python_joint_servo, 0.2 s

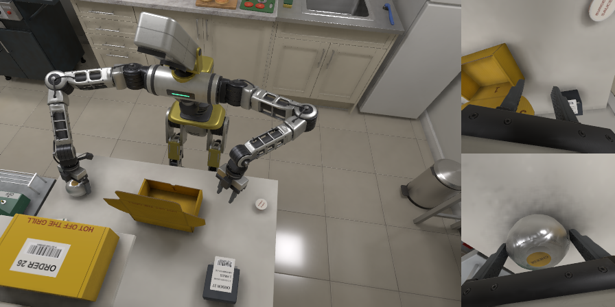R joints 96 71 -123 97 76 -52 47, 453 -417 22, 25 -7 -97, 26 97 0, 110. L joints 114 69 -113 120 90 -67 21, 431 257 181, 30 -17 -94, 49 87 0, 50. Torso joints 401. Base. Camera 864 328 1118, -55 -8 -83, -19 98 4
right.servo_j([1.677, 1.240, -2.143, 1.699, 1.330, -0.914, 0.828])
right.gripper.move(0.110)
left.servo_j([1.984, 1.212, -1.965, 2.093, 1.571, -1.166, 0.362])
left.gripper.move(0.050)
torso.move(0.401)
base.move(0.000, 0.000, 0.000)

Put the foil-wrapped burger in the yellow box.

right.servo_j([1.667, 1.237, -2.144, 1.693, 1.325, -0.902, 0.830])
left.servo_j([1.984, 1.213, -1.965, 2.094, 1.571, -1.166, 0.363])
